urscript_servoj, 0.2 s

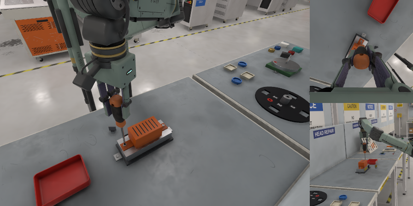R joints -28 117 79 85 64 102 1, 717 -170 214, 0 0 -100, -88 -47 0, 31. Torso joints 604. Base. Camera 1000 -266 499, -60 44 -67, 56 83 4
servoj([-0.4940, 2.0354, 1.3863, 1.4749, 1.1145, 1.7832, 0.0127])
rq_move(190)
set_torso([0.604])
set_base([0.000, 0.000, 0.0000])

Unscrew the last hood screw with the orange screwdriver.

servoj([-0.4972, 2.0453, 1.4051, 1.4747, 1.1020, 1.7659, -0.5359])
rq_move(255)
